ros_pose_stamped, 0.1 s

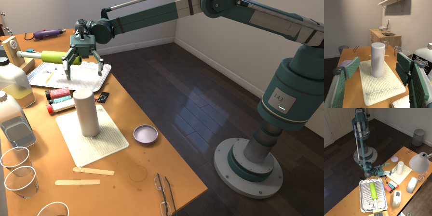R 1082 -441 209, 32 92 -24, 95 -33 1, 114. Camera 1250 325 670, -47 -60 -65, -83 55 9
pose: {position: {x: 1.0824, y: -0.4411, z: 0.2087}, orientation: {x: -0.640, y: -0.459, z: -0.503, w: 0.356}}
gripper: {position: 0.1141}

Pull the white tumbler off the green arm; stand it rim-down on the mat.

finished: true
